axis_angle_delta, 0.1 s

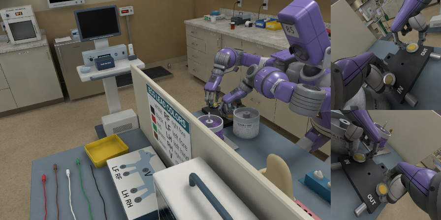R 459 -259 51, 0 0 -100, 89 45 0, 38, tips 14 19 124, 24 72 126, 7 72 125, -10 43 56. L 455 -115 51, 0 0 -100, -92 39 0, 39, tips 15 -18 124, 24 -72 126, 6 -72 125, -10 -43 56. Base. Camera 1083 816 679, -28 -84 -47, -93 36 -10

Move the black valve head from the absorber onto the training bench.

right position: 0.0 0.0 0.1; rotation: -0.36 0.90 0.24 0.1; gripper: 4.4; thumb: 0.0 -0.4 0.0; index: 0.0 0.4 0.0; middle: 0.0 0.4 0.0; ring: 0.0 0.0 0.1
left position: 0.0 0.0 0.1; gripper: 4.4; thumb: 0.0 0.3 0.0; index: 0.0 -0.4 0.0; middle: 0.0 -0.4 0.0; ring: 0.0 0.0 0.0
base: 0.0 0.0 0.0
